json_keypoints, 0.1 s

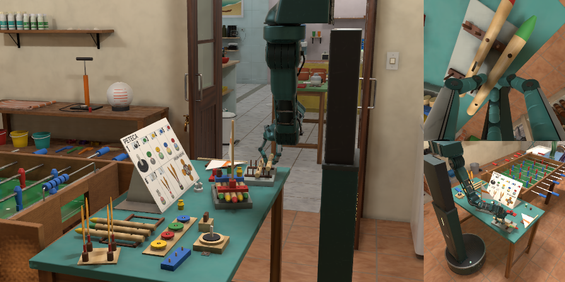R 180 -417 84, 10 2 -100, -99 -10 -10, 21, tips 0 -24 153, 14 8 150, -14 8 151. Base. Camera -168 1637 668, 28 -93 -23, -96 -29 -1
{"arm": {"points": [168.3, -418.8, 203.1, 200.0, -414.8, 85.6, 159.6, -419.0, 81.7], "thumb": [0.0, -24.2, 152.8], "index": [14.0, 8.1, 149.8], "middle": [-13.6, 7.9, 150.9]}, "base": [0.0, 0.0, 0.000]}

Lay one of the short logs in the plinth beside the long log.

{"arm": {"points": [168.2, -419.0, 196.7, 192.4, -415.7, 78.5, 166.9, -418.3, 76.0], "thumb": [0.0, -8.3, 145.9], "index": [12.1, 0.1, 147.2], "middle": [-10.8, 0.0, 148.7]}}
